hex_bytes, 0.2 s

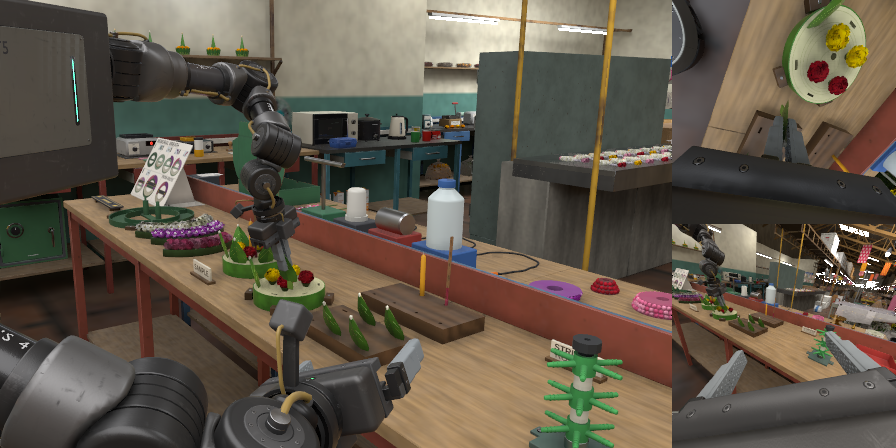R 24 274 565, 37 7 93, 88 -35 -32, 110. L -111 397 1314, 21 95 24, 59 -32 74, 6. Camera 1397, 0 23 97, 100 -1 0

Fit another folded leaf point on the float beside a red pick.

8027FE8048008008000009D28A683F8378A3672F1D
